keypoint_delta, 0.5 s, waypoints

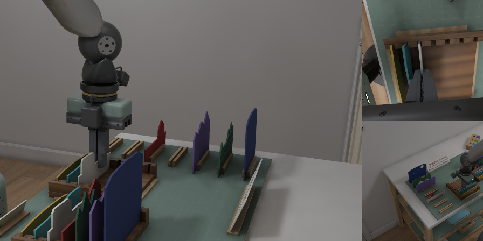R -138 359 933, 0 100 0, 96 0 -27, 2. Base. Camera 413, 1 28 96, 100 -5 0

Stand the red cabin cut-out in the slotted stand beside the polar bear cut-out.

R500500500485499504514499496 B500500500
